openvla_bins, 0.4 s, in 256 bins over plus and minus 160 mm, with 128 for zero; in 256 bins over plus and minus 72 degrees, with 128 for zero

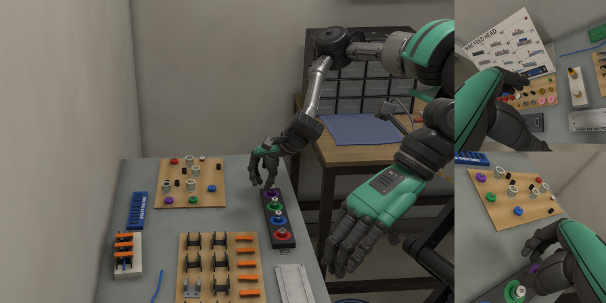R 90 81 1439, -7 90 43, -64 -38 67, 19, tips 15 30 125, 24 64 125, 6 64 125, -10 41 64, -22 40 58. L 197 142 815, 0 88 47, 90 -21 39, 96, tips 15 12 123, 21 -106 124, 4 -106 125, -13 -107 122, -28 -104 102. Base. Camera 827, 0 -89 -47

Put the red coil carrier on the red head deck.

89 98 184 129 129 126 51 128 128 128 128 128 128 128 128 128 128 127 129 128 128 129 128 128 128 128 128 128 255 128 128 128 128 128 128 128 128 128 128 128 128 128 128 128 128 128 128
